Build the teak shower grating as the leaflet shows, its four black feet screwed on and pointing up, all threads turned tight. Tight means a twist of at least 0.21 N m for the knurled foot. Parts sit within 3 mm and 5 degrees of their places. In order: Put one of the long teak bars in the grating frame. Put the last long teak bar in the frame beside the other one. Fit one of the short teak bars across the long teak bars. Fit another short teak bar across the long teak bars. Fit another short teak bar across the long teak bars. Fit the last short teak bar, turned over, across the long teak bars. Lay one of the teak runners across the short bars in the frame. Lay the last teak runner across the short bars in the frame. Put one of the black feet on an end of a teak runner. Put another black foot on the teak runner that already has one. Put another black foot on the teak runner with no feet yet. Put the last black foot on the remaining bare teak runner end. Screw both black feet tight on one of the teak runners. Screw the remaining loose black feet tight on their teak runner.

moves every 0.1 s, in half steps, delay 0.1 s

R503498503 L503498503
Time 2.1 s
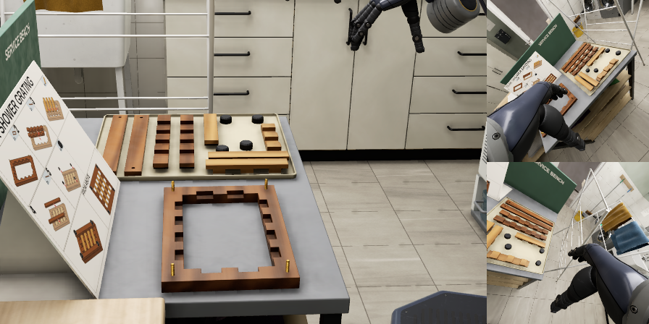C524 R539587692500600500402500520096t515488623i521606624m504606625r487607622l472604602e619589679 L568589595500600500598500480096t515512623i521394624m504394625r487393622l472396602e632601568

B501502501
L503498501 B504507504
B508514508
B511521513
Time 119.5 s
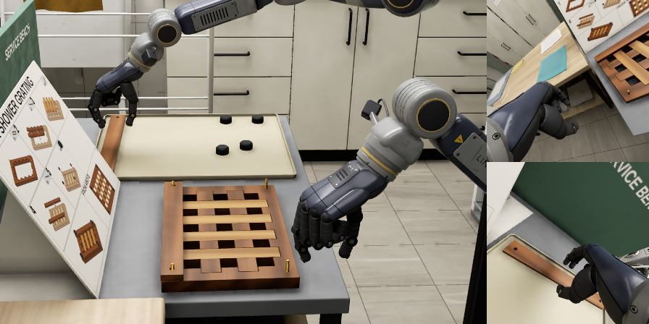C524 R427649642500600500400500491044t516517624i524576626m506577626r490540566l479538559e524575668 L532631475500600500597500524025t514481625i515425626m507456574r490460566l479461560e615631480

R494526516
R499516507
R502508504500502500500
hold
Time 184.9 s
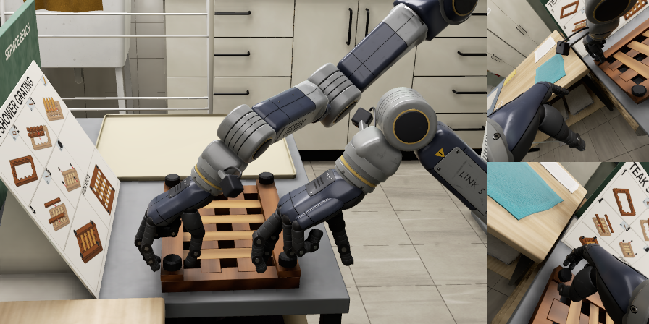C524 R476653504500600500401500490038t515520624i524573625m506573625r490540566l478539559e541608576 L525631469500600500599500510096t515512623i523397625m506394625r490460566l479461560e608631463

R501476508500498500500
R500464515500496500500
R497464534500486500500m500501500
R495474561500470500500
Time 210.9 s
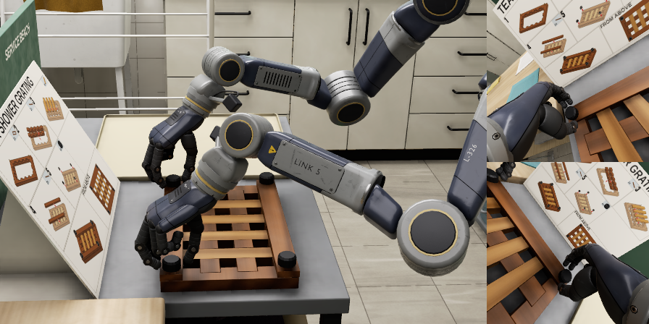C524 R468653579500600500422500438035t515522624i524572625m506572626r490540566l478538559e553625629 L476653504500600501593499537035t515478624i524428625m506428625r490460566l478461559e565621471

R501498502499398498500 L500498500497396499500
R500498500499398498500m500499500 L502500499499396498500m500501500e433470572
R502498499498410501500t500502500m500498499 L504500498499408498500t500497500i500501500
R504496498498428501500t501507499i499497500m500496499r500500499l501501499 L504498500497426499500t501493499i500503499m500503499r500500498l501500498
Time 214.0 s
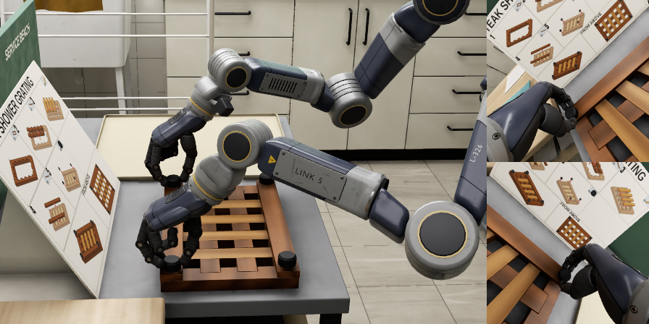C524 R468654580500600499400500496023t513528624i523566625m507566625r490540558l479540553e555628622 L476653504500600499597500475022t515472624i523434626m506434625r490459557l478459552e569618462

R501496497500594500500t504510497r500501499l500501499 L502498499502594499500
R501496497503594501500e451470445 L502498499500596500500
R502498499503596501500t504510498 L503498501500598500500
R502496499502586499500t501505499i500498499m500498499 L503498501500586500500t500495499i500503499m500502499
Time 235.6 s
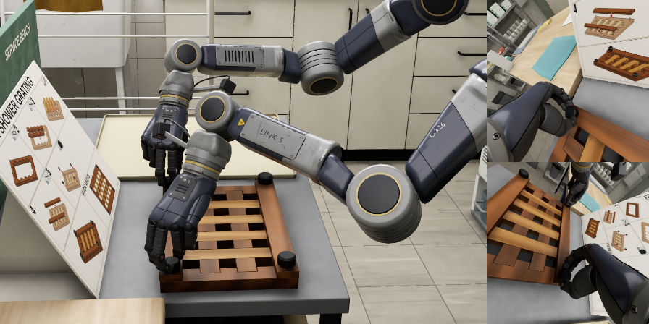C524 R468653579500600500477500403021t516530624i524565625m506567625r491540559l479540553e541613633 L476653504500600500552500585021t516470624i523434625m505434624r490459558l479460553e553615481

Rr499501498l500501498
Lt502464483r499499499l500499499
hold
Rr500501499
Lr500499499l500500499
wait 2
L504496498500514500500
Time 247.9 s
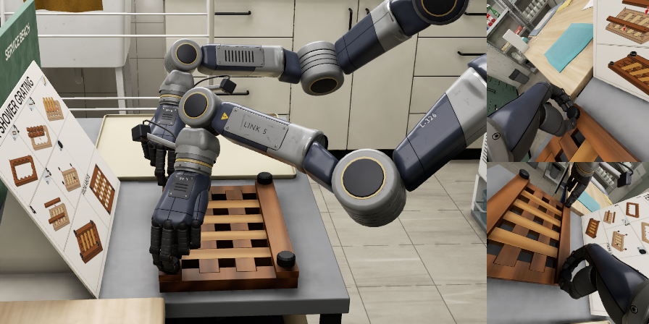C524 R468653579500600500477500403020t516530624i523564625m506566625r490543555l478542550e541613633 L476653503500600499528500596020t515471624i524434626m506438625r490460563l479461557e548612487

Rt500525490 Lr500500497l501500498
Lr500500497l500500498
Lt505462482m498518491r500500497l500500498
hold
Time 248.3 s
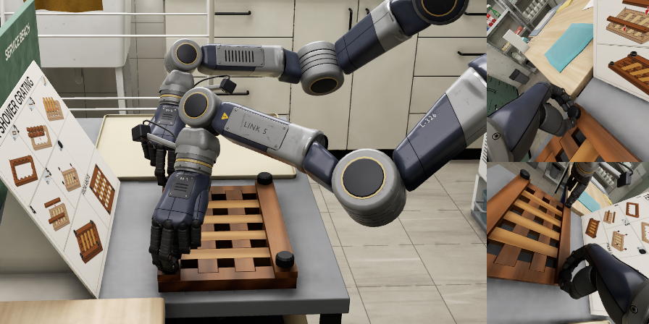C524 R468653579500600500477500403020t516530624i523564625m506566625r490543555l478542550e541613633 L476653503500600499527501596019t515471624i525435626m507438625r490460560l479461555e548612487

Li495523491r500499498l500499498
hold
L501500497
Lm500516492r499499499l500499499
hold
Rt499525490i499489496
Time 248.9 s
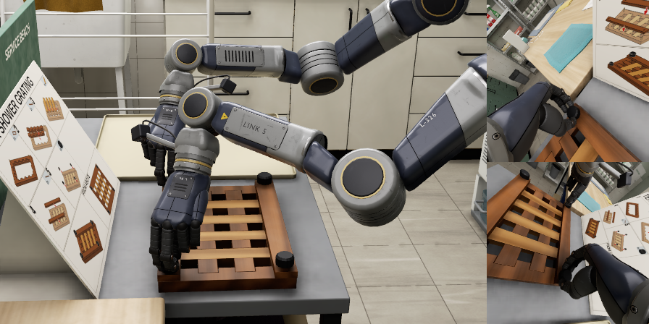C524 R468653579500600500477500403020t516530624i523564625m506566625r490543555l478542550e541613633 L475653503500600499528501596019t514470624i523434626m504439625r490459557l478459552e548612487

L503498497r500499499l500499499
hold
R502498499500508500500
R503498501502524499500
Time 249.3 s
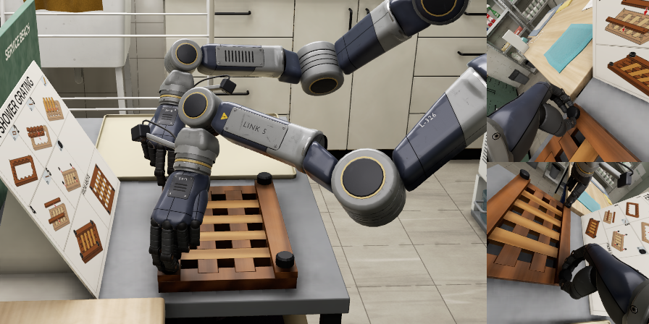C524 R468653579500600500475500403020t515530624i523564625m506567625r490543555l478542550e542613633 L475653503500600499528501596019t514471624i523434626m504439625r490458556l478458551e548612487

R503498501502534499500
R503498501500536500500t502527489i498489496e520514511
R503498501501536502500t504530488i498487496m500481492
R501498502501538502500t505534485i498485495m499479491
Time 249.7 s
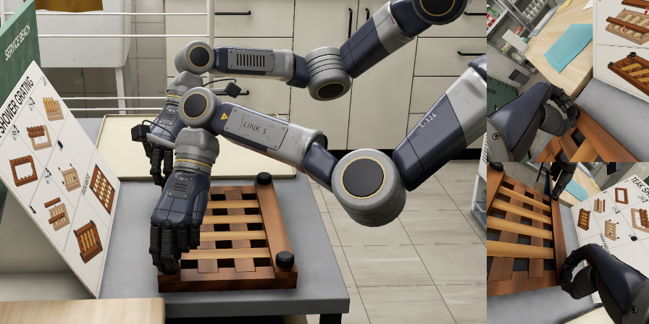C524 R468653579500600500451500413020t512530623i524563625m507568625r490543555l478542550e547617635 L475653503500600499528500596019t514471624i523434626m504440625r490458556l478458551e548612487

R501498502500530500500t506535484i497484494m499478490
R501498502500514500500
hold
hold
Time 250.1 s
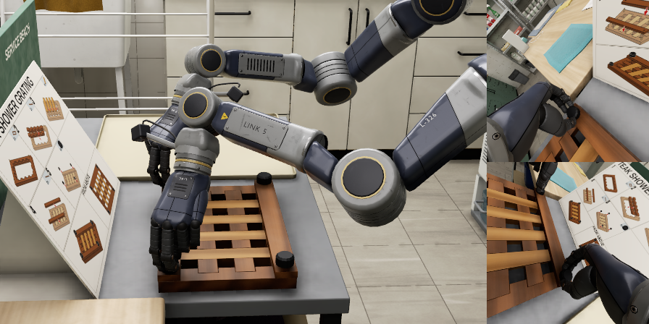C524 R468653579500600500440500420021t512530623i523564625m507568625r490543555l478542550e549619635 L476653503500600499528500596019t514471624i523434626m504440625r490458556l478458551e548612487

Rt505528489i498488496m498484493
Rt502510497i499496499m499494498
Rt500499500i500501500m500501500
Rt500498500i500502500m501502500
Rt500497500i500502500m501502500 Lt505462482i497524490m501515493r500499499
R503498501t500496500i500503500m501503500
Rt501494501i500505500m499504500r500499504l500498503
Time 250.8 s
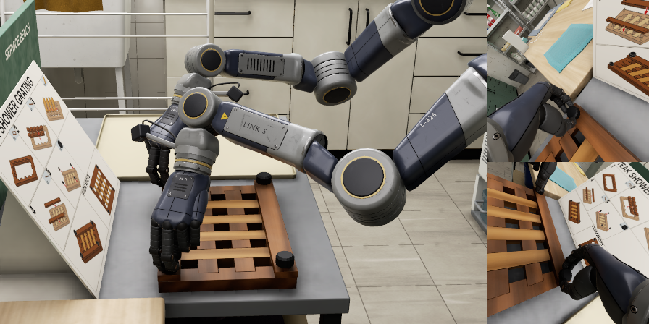C524 R467653579500600500440500420028t512526623i524568625m508572625r490543555l478542550e549619635 L476653503500600499528501596019t514471624i522434625m504440625r490457556l478458551e548612487

Rt502495501i500505500l501497504
Rm499500500r500498507l500498504
Rt502499500i500501500m499498500r500499504
Ri500499500l500500502
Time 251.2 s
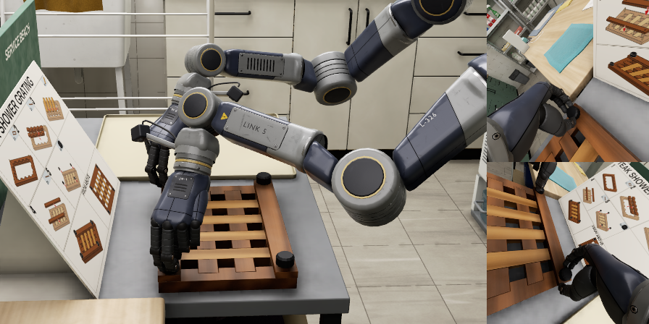C524 R468653579500600500440500420036t514522624i524573625m507573625r490540562l478540555e549619635 L476653503500600499528501596019t514471624i521434625m504440625r490457556l478458551e548612487

R498498501r500500502
R494500500m500499500l501500502
R496500500500496500500r500500502
R500498500500490500500r500500502l500500502
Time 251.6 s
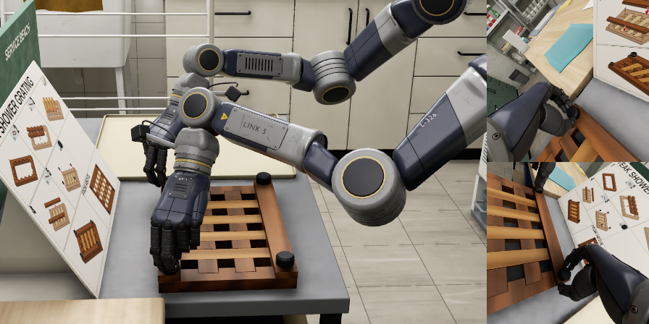C524 R466654579500600500441500420035t515522624i524572625m506572625r490540564l479540557e548618635 L476653503500600499528501596019t514471624i521434625m504440625r490457556l478458551e548612487

Lt504462482
Rl500500502
hold
Rt500508500i500492500m500491500
Rt500512500i500488500m500488500
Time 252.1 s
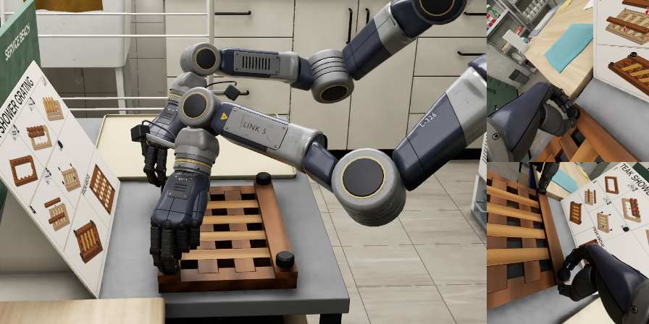C524 R466653579500600500443500418031t515524624i524570625m506570626r490540566l478540559e547618635 L476653503500600499528501596019t513470624i521434625m504440625r490457556l478458551e548612487

Rt500511500i500489500m500489500
Rt501507497i499496498m500497497 Lt504462482m502514494
Rt503523491i498490496m500491494r500500497l501500498
Rt504536483i497483493m499484491
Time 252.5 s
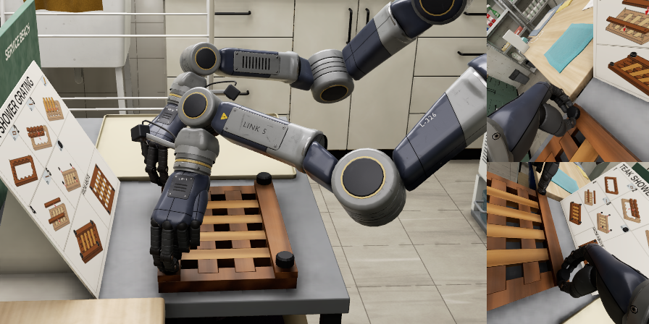C524 R466653579500600500443500418022t515528624i524566625m506565625r490540565l479540559e547618635 L476653503501600499527501596019t514471624i521434625m506439625r490457556l478458551e548612487

Rt504536484i497482493r500500497l501500497 L502500499
Rt504537483i496479492m499481491r500500497
Rl500500498
Rr500500497l500500498
Rm500481492l500500498
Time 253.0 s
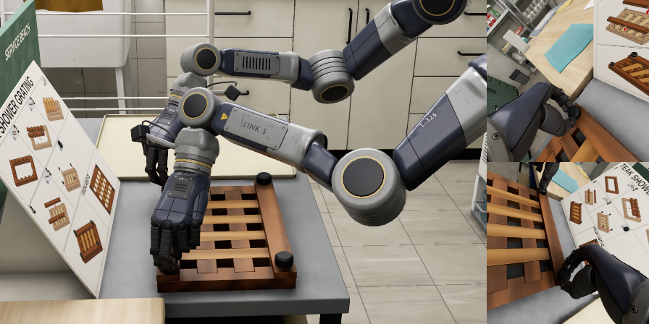C524 R466654579500600500443500418020t515530624i523566625m505565625r490540560l479540555e547618635 L476653503500600499527501596019t513470624i521434625m507439625r490457556l478458551e548612487

Rr500501497l500501498
hold
Rr499501498l500501498 L503500501
hold
hold
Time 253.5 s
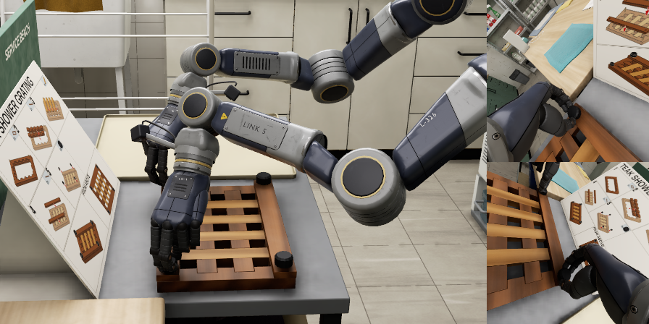C524 R466653579500600500443500418020t515530624i523566625m504564625r490541557l478541552e547618635 L476653503500600499527501596019t513470624i521434625m507439625r490457556l478458551e548612487

R502498499500518500500r500501499l500501499 L503500501503500501500
R502498499500534500500
R503498501500540500500
R501498502500538500500
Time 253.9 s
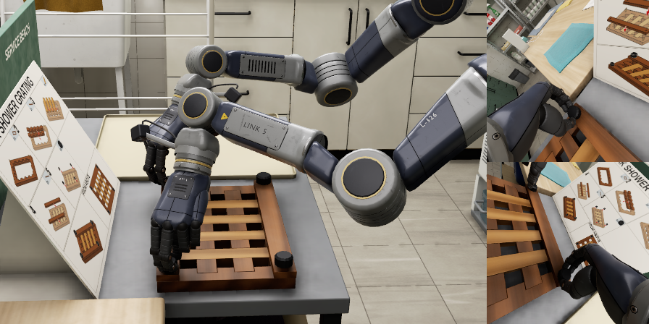C524 R466654579500600500428500431020t513530624i523565625m504564625r490542556l478542551e550621634 L476653503500600500527500596019t513470624i521434625m507439625r490457556l478458551e548612487

R500498500501526502500 L503500501500500500500
hold
hold
hold
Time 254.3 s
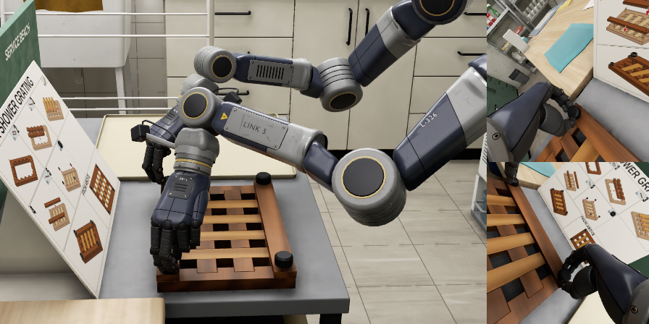C524 R466654579500600500421500439020t512530624i523565625m504564625r490542556l478542551e551622634 L476653503500600499527501596019t513470624i521434625m507439625r490457556l478458551e548612487

R501498502500516500500
R501498502500534500500
R503498501500542500500e503506492 L502500499
R501498502500540500500
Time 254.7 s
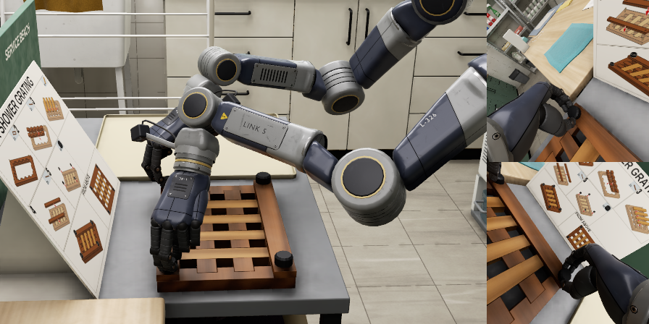C524 R466654579500600500410500456020t511530624i523565625m504565625r490542556l478542551e553624633 L476653503500600499527500596019t513471624i521434625m507439625r490457556l478458551e548612487

R501498502500524500500
hold
hold
R502498504502516499500t511537483i498481493m501481491r500501499
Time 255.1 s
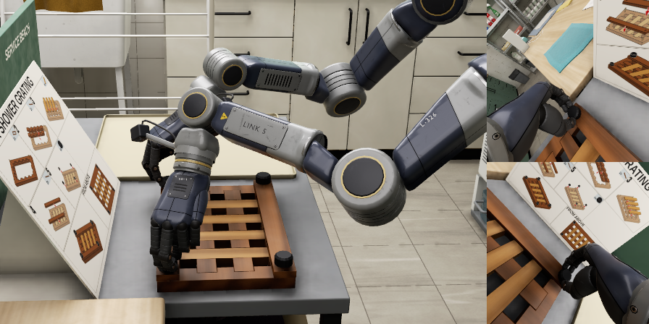C524 R466654579500600500406500466020t510530623i523564625m504565626r490542556l478542551e553624632 L476653503500600500527500596019t513471624i521434625m507439625r490457556l478458551e548612487

R502498504502530499500
R501498502500534500500
R503498501500532500500
R503498501500522500500t513537482m499480490
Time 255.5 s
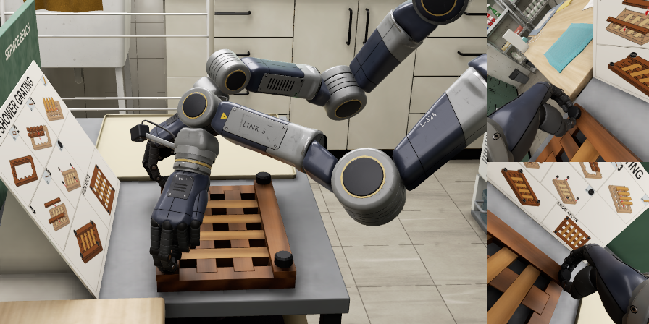C524 R466654579500600500401500488019t508530623i525563625m507566626r490543556l478542551e553625629 L475653503500600500527500596019t513471624i521434625m507440625r490457556l478458551e548612487

hold
Rt516537482m498479490
hold
R501498502502496499500t513529489i496486495m498484493
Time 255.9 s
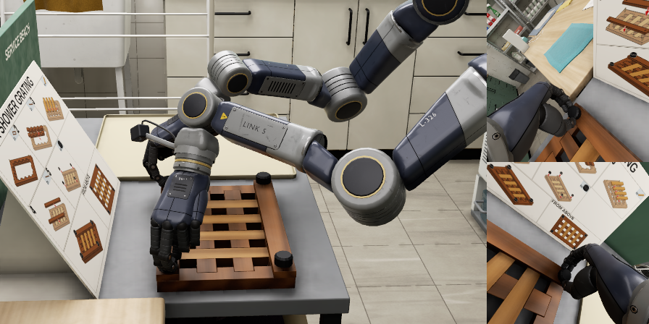C524 R466654579500600500400500491019t509530623i525563625m508566626r490543556l478542551e553625628 L475653503500600499527500596019t513471624i521434625m507440625r490457556l478458551e548612487

R503498501502472499500t504510498i499495499m500494498
R503498501500450500500t499500500i500501500m501501500
R503498501500462500500t498499500i500502500m501502500
Rt497498499i500502499m501503500
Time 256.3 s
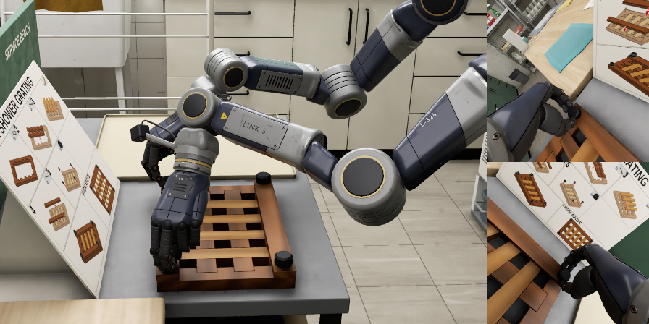C524 R466653580500600500406500467024t510527624i526566625m508567626r490543556l478542551e553624631 L476653503500600499527500596019t513471624i521434625m507440625r490457556l478458551e548612487

R501498497t498497499i500503500m500504500
R501498497499496498500t503493500i499506500m499507500r500498504l501498502
R502500499499478498500t505495501m498503500r500499503l500499503
R502500499500462500500t505497501i498502500r500498507l500498505
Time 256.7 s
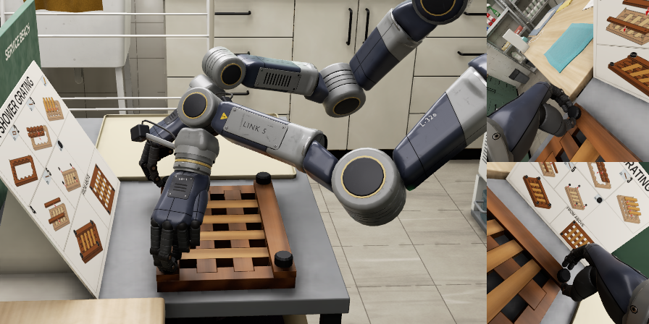C524 R466653579500600500408501460036t511522624i525572625m508574626r490541558l478541553e552624632 L476653503500600500527500596019t513471624i521434625m507440625r490457556l478458551e548612487

R502498499498472501500i499500500r500499504e491486515
R500498500498490501500t502500500l500500502
Rr500500502l501500502
R504498498t501505500i500496500m500495499r500500504l501499503
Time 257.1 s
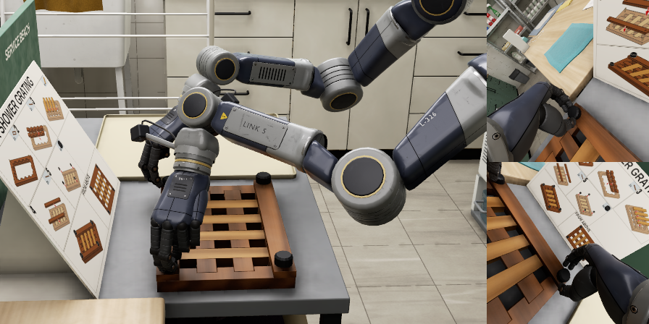C524 R466653580500600500414500448036t514521624i524572625m507573626r490540563l478540557e552622634 L476653503500600499527500596019t513471624i521434625m507440625r490457556l478458551e548612487

Rt501512500i500488500m500487499l501499503
Ri500488500m500487500
Rt500502499i499500499m499500499
Rt502517494i498495497m499495496r500500498l500501498
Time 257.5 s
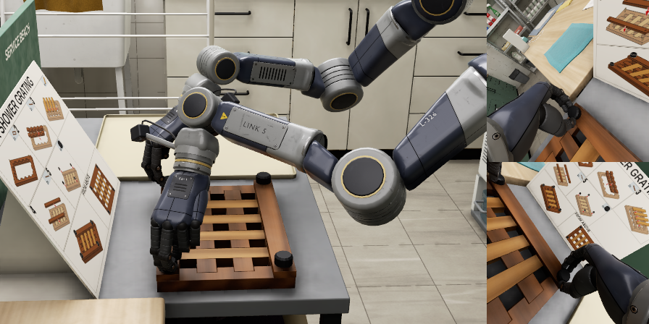C524 R466653579500600499414500448024t515526625i524565626m507565626r490540566l479539560e552622634 L476653503500600499527500596019t513471624i521434625m507440625r490457556l478458551e548612487

Rt504532487i497488495m499488493r500500497l500500497
Rt504537483i498482494m499483492r500500497l501500497
Rt503535484r500500497l501501497
Rt503536484i497480493m500482492r500500497l501501497 Lt505462482i499524491m498513494
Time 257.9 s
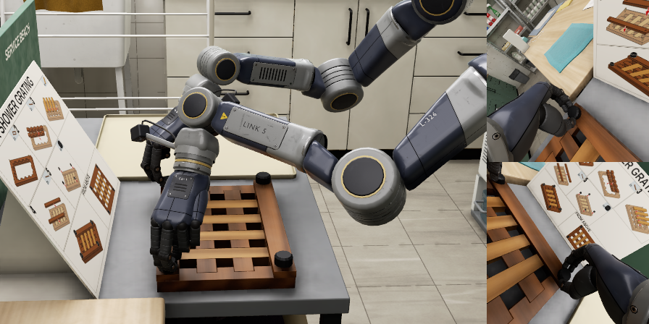C524 R466654580500600500414500449021t516530623i524565625m505565624r490540562l479539556e552622634 L476653503500600499527500596019t513471624i521434625m507440625r490457556l478458551e548612487

Rr500500497
Rr500500497l500500498
R502498499500502500500 L504500498m500511495
R502498499500516500500r500501497l500500498
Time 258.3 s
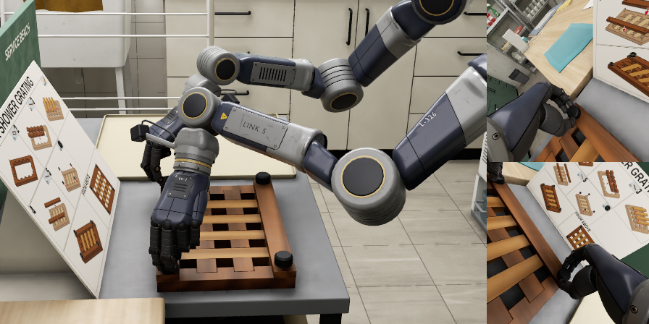C524 R466654580500600499414500449021t516529624i524565625m507565624r491540559l479540553e552622634 L475653503500600500527500596017t513470624i523434626m505441625r490457556l478458551e548612487

R502498499502532499500
R502498499502540499500
R502498499501538502500i497482493r499501499l500501499
R501498502501524502500
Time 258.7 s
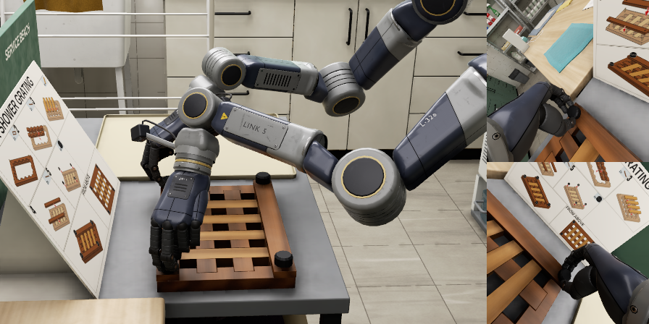C524 R466654579500600500404500473020t510529623i524564625m507566625r490541557l479540552e553624631 L475653503500600500527500596017t513470624i523434626m505441625r490457556l478458551e548612487

hold
Rt511536484i497483494m498481492r500502499l500501499
hold
R500498504500504500500
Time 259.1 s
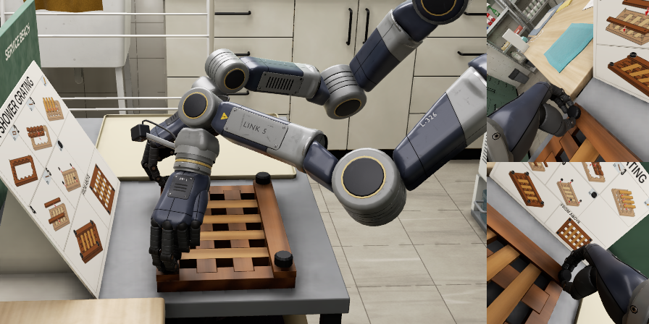C524 R466654579500600500403500477020t510530623i524563625m506566625r490543556l478542551e553625630 L476653503500600500527500596017t513470624i523434626m505441625r490457556l478458551e548612487

R500498504500514500500t512536483m499481491
R500498504502522499500
R500498504502516499500
hold
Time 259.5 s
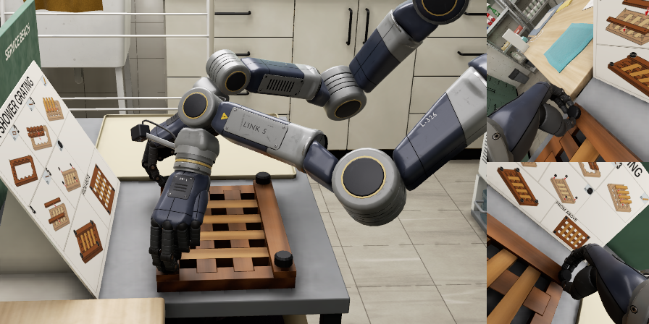C524 R466654579500600500401500487020t509530623i524563625m506566625r490543556l478542550e552625628 L475653503500600500527500596017t513470624i523434626m505441625r490457556l478458551e548612487

Rt514536483
Lt506463482i497524490m501509496
R500498504500504500500
R502498504500510500500t515537483
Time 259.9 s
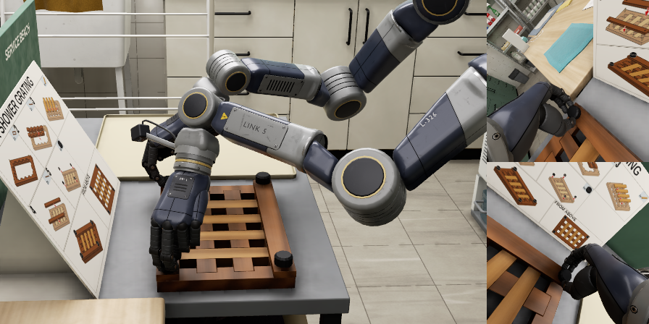C524 R466654579500600500401500488020t510530623i524563625m506566625r490543556l478542550e552625628 L476653503500600500527500596018t514470624i523434626m505441625r490457556l478458551e548612487

R502498504500518500500
R500498504502522499500
R502498504502522499500
R502498504500516500500
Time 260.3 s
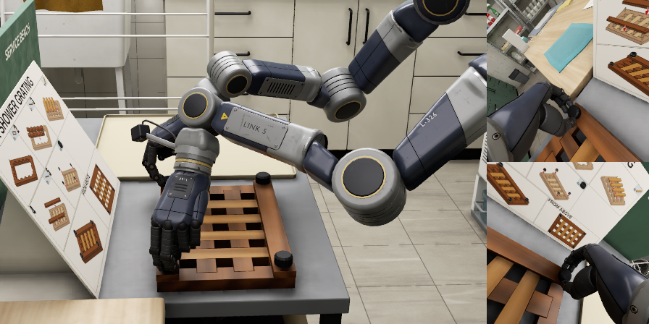C524 R466654579500600500400500501020t510530623i524563625m506566625r490543556l478542550e552625626 L476653503500600500527500596018t514470624i523434625m506441625r490457556l478458551e548612487

Rt516537482i497482493
hold
R502498504502502499500
R502498504502496499500t513528489i497487495m499485494 Lt503471488i499519493m500508497
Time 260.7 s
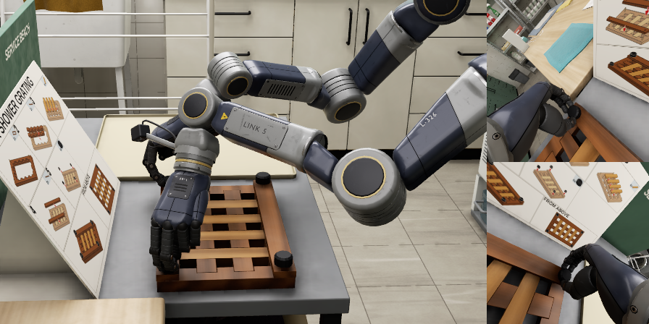C524 R466654579500600500400500503019t511530623i525563625m506566625r490543556l478542550e552625626 L476653503500600500527500596018t514470624i523434625m506441625r490457556l478458551e548612487

R501498502500470500500t504510498i498495499m500495499 Lt501490497i500507498m500503499
R501498502500448500500t499499500i499501500m500501500e502492532 Lt500501500i499499500m500499500
R501498502500462500500t498498500i500502500m500502500 Lt500502500i499497500m500498500
R501498502500486500500t498498500i500503500m500504500 Lt500502500i499496500m500496500
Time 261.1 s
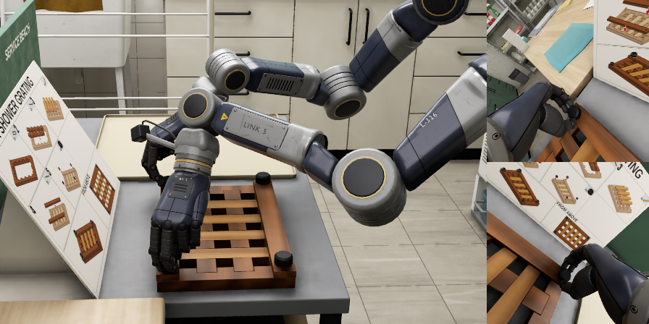C524 R466653579500600500402500478025t512526624i525565625m506567625r490543556l478542550e552624630 L476653503500600500527500596022t514473624i523432626m506439625r490457556l478458551e548612487

Rt498497499i500503500m500505500 Lt500503500i499496500m500496500
Rt501493500i499507500m500506500r500498504l500498504 Lt500508500i500493500m500488500r500502504l501502503
Rt503494500m501503500l500499503 Lt501506500i501497500m500490500r500501503l500501503
Ri499504500r500498507l501498505 Lr500502506l500502505
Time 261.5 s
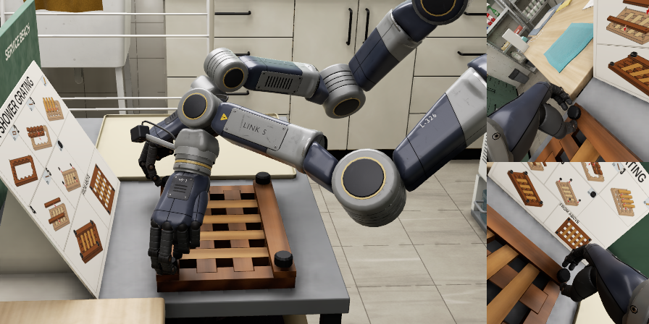C524 R466653579500600500403500477037t512520624i525572625m506573625r490542559l478540553e552624630 L476654503500600500527500596037t514479624i523426625m506429625r490459558l478459553e548612487

Rt502500500r500500504 Lm501498500r500501504l500501503
Rr500500504l500500502 Li500501500
R504496498m500501500l500500502 L502494499r500500502l500500502
R504488498r500500502l501499502 L502488499r500500502
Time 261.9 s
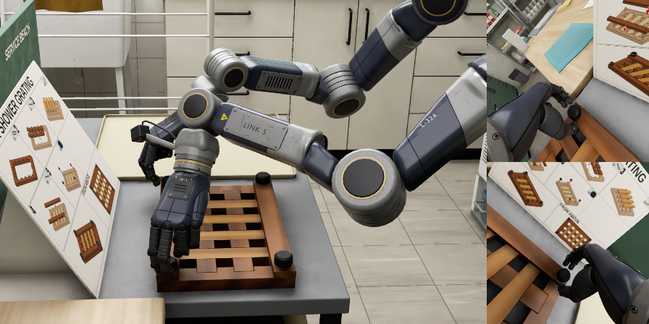C524 R466653579500600500403500477038t514520624i524573625m507573625r490541564l478540557e552624630 L476653503500600500527500596038t515480624i524427625m507427625r490460563l478460557e548612487

R502476499r500500502l501499503 L502476499r500500502
R503466501r500499501 L503466501r500500502l501500502
R503466501r500499501 L504466500r500500502
R502472499 L502472499
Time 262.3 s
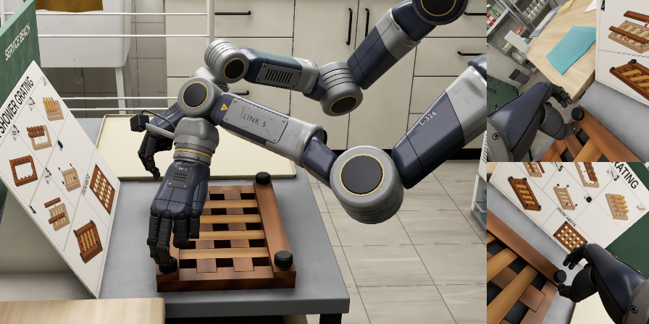C524 R466647580500600500403500477038t514520624i524573625m507574625r490540566l479539559e550623631 L476647503500600500527500596038t515480624i524427625m507427625r490460565l479460559e547610486

R502482499 L502482499
hold
Ll500501500
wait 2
B496500500
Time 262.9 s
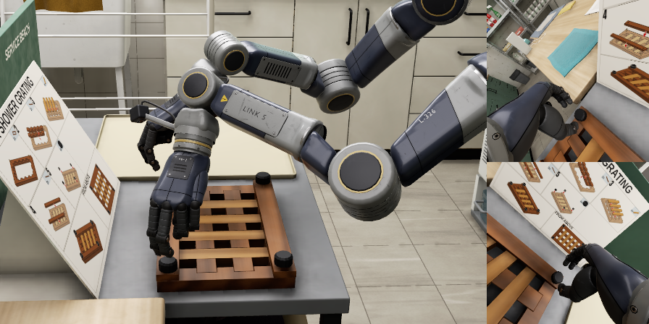C524 R466645579500600500403500477038t514520624i524573625m507574625r490540566l479539560e550622631 L476645503500600500527500596038t515480624i524427625m507427625r490460566l479461559e547610486

B486500500
B471500500
B458500499
B448500499
